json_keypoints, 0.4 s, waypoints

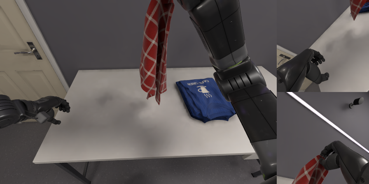R 515 -94 1432, 74 0 -67, 66 -17 73, 0, tips 15 43 122, 21 57 125, 4 58 125, -13 53 121, -28 55 109. L 401 304 1034, 9 -2 -100, -96 25 -9, 42, tips 15 -19 124, 21 -75 125, 4 -75 125, -13 -76 122, -28 -77 109. Base. Head -3 45. Camera 73 -2 1486, 71 -4 -70, -5 -100 0
{"right": {"points": [425.4, -94.2, 1512.2, 508.1, -92.1, 1424.8, 521.2, -95.5, 1439.4], "thumb": [15.0, 42.9, 122.1], "index": [21.1, 57.4, 124.6], "middle": [4.3, 57.7, 124.6], "ring": [-12.8, 53.4, 121.5], "little": [-28.1, 54.9, 109.4]}, "left": {"points": [390.3, 306.5, 1153.4, 371.3, 311.5, 1031.1, 430.6, 295.9, 1036.8], "thumb": [14.6, -18.6, 123.8], "index": [21.3, -75.3, 125.3], "middle": [3.8, -75.0, 125.0], "ring": [-12.5, -75.6, 121.5], "little": [-27.7, -77.5, 109.2]}, "base": [0.0, 0.0, 0.000], "head": [-0.051, 0.780]}

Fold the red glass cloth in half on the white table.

{"right": {"points": [428.7, -88.4, 1508.3, 511.4, -86.2, 1420.8, 524.6, -89.7, 1435.5], "thumb": [15.9, 48.5, 119.7], "index": [20.2, 52.3, 123.1], "middle": [4.4, 54.9, 123.3], "ring": [-12.8, 53.9, 121.3], "little": [-27.9, 55.3, 109.4]}, "left": {"points": [408.5, 293.8, 1151.7, 395.2, 280.9, 1029.1, 456.2, 273.8, 1039.0], "thumb": [14.8, -18.4, 123.8], "index": [21.3, -75.5, 125.3], "middle": [3.8, -76.0, 125.0], "ring": [-12.6, -76.6, 121.5], "little": [-27.7, -78.5, 109.2]}}
